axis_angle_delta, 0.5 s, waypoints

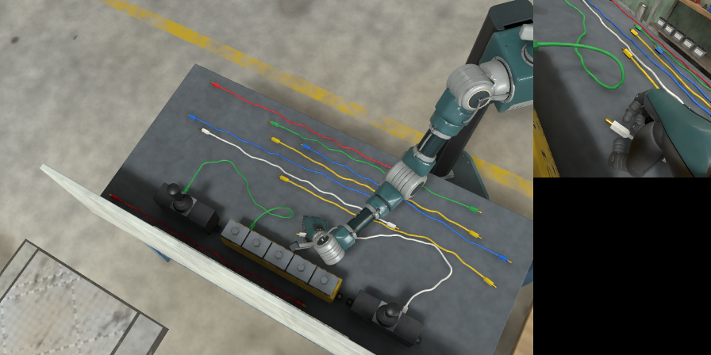R 208 -677 2, -4 -27 -96, -99 16 -1, 15, tips 17 26 106, 17 68 108, 7 44 75, -10 40 66, -21 39 60. Base. Camera 704 -775 1760, -39 1 -92, 23 97 -9

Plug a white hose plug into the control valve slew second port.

position: 0.0 0.1 -1.0; rotation: 0.07 1.00 -0.03 0.6; gripper: 1.5; thumb: 0.0 0.0 0.0; index: 0.0 0.0 0.0; middle: 0.0 0.0 0.0; ring: 0.0 0.0 0.0; little: 0.0 0.0 0.0
base: 0.0 0.0 0.0
